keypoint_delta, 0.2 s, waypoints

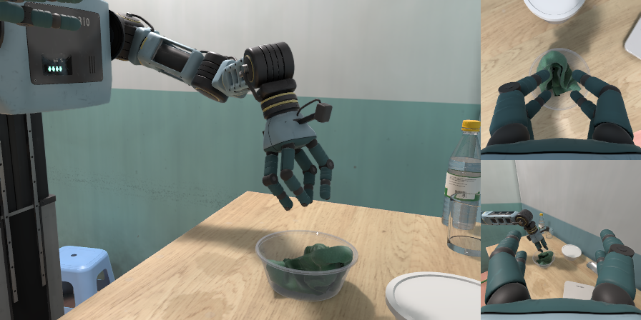R -169 -67 446, 93 7 36, 37 -11 -92, 112, tips 19 -66 131, 19 66 131, -19 66 131, -19 -66 131. L 105 203 650, 27 91 -31, -76 0 -66, 31, tips 19 24 131, 19 -24 131, -19 -24 131, -19 24 131. Camera 352, 0 22 98, 100 -1 0

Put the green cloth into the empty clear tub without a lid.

R500500500500500500500500500 L492467510496501498503501504t500500500i500500500m500500500r500501500
